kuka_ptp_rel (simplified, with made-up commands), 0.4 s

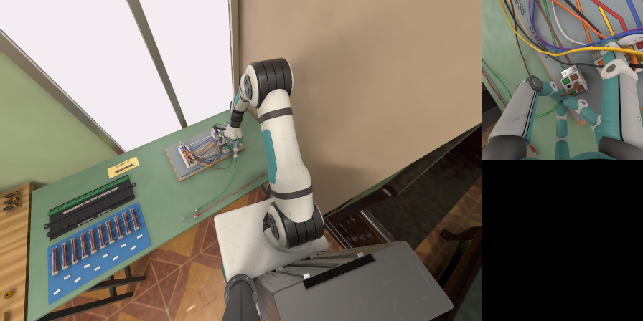R joints 1 46 96 20 53 56, 566 61 51, -22 28 -93, 28 -90 -34, 2, tips 0 -9 132, 91 -30 145, 6 5 131, -7 7 134, -89 -29 145. Torso joints 701. Base. Camera 8 167 832, 50 -16 -85, -29 -96 0

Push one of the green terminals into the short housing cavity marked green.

PTP_REL {A1 -5.62, A2 -6.13, A3 3.72, A4 -12.99, A5 -3.12, A6 15.50}
GRIP(0.5)
